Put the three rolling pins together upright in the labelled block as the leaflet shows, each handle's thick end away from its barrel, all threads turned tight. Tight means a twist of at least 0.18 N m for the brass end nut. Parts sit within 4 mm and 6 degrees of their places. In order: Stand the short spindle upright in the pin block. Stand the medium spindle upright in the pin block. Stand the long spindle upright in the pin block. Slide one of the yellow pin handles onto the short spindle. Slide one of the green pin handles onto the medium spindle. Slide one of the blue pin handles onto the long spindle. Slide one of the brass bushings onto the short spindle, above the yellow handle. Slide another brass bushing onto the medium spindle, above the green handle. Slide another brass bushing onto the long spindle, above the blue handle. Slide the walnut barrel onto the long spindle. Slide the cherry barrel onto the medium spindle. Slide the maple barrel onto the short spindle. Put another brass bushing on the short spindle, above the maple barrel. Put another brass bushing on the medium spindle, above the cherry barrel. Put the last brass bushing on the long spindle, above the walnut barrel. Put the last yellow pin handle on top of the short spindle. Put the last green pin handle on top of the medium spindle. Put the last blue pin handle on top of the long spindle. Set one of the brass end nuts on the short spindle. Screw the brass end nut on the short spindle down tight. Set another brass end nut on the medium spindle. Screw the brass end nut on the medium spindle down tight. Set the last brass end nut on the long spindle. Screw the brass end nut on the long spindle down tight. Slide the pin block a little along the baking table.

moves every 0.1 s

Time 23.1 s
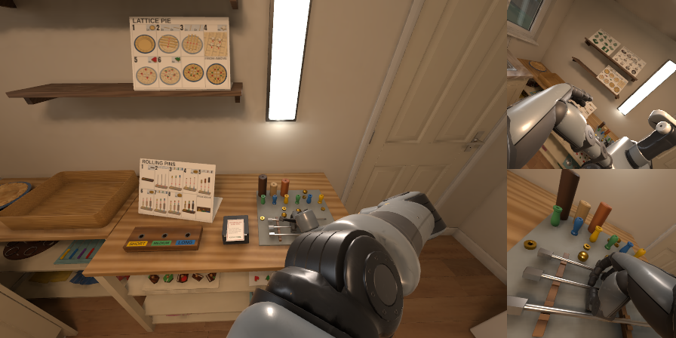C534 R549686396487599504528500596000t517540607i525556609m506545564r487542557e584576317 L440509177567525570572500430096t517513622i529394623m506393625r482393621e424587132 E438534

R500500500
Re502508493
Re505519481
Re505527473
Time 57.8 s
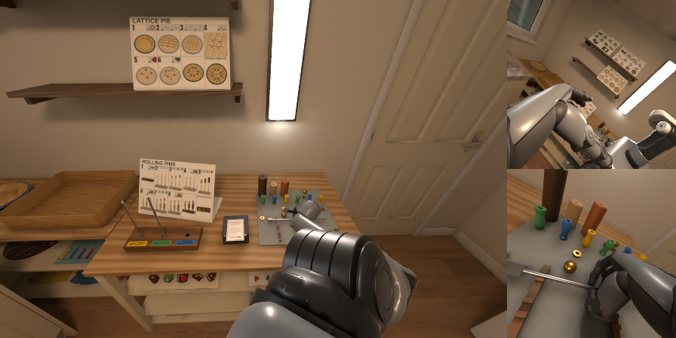C534 R555687407487599504528500596000t518538608i525557609m506544575r487540566e574608299 L440509177567525570572500431096t517513622i529394623m506393625r482393621e424587132 E438534

Rt500502498i500496498m500500499
Rt501505496i500493496m500500497r500500497
Rt501508495i499491495
Rm500500497r500500497
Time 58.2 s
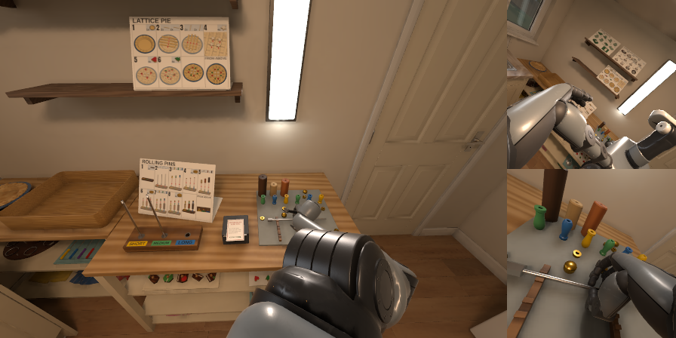C534 R555687407487599503528500596000t517539607i525556609m506544572r487540564e574608299 L440509177567525570572500431096t517513622i529394623m506393625r482393621e424587132 E438534

Rm500500497r500500497
Rm500500497r500500497
Rm500500497r500500497
Rt502507497m500500497r500500497
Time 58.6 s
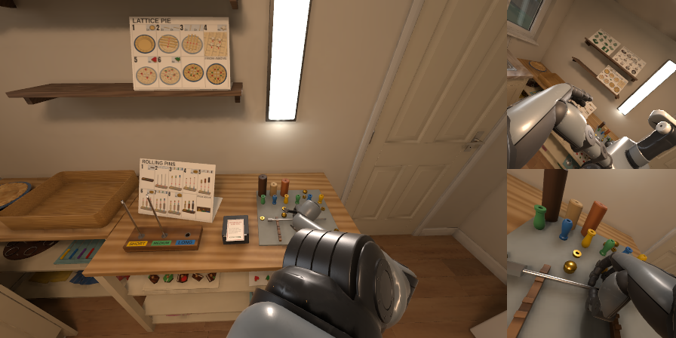C534 R555687407487599503528500596000t517539607i525556609m506544568r487540560e574608299 L440509177567525570572500431096t517513622i529394623m506393625r482393621e424587132 E438534

R500498500
R500491500m500500497r500501498
R500482500
R500477499
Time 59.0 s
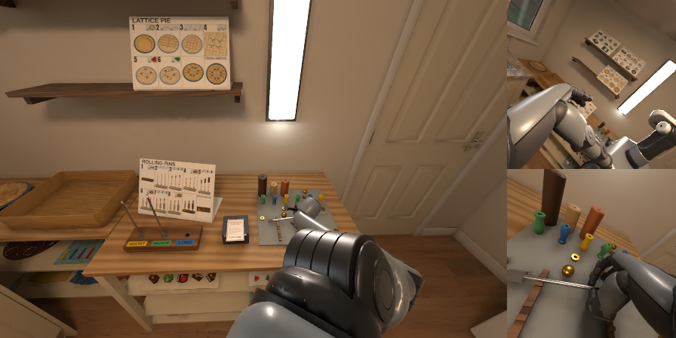C534 R555682407487599504528500596000t517539607i525556609m506544565r487541558e575606299 L440509177567525570572500430096t517513622i529394623m506393625r482393621e424587132 E438534

R500476499m500501498r500501499
R497473501501499499500
R493470502502498497500e510488500
R483465504503496494500e508489503
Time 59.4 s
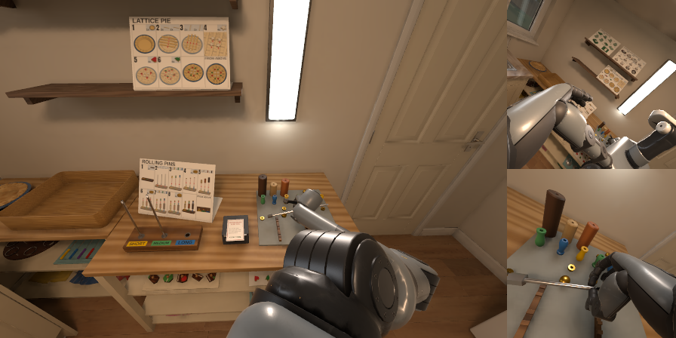C534 R553669408490599506526497597000t517539607i525556609m506545563r487542557e580602298 L440509177567525570572500430096t517513622i529394623m506393625r482393621e424587132 E438534

R472462505505494490500e503492506
R463463505507492488500e499496510
R457466505507492487500e495498514
R454470504507492487500e492500518
